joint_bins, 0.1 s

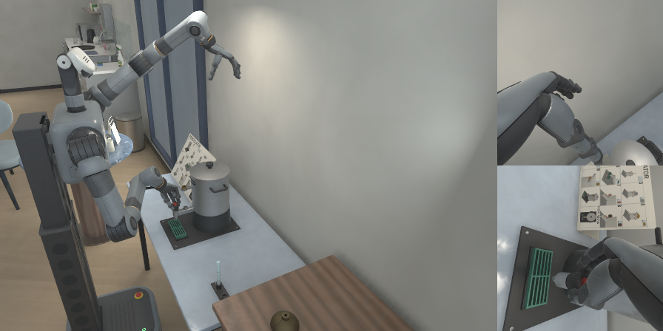R joints 11 25 -70 114 -11 -73 12, 379 18 161, 27 -36 -89, 53 83 -18, 28, tips 17 24 124, 26 69 125, 6 68 125, -14 43 56. L joints 121 32 -67 41 -98 93 -145, 630 -23 780, 0 0 -100, -100 0 0, 96, tips 17 13 122, 29 -106 123, 6 -107 125, -18 -107 121. Torso joints 785. Base. Camera 173 -1391 1115, 34 82 -46, 93 -38 2

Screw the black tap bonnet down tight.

127 127 129 128 128 127 130 80 128 128 128 128 128 128 128 128 128 128 128 128 128 128 128 128 128 128 128 255 128 128 128 128 128 128 128 128 128 128 128 128 128 128 128 128
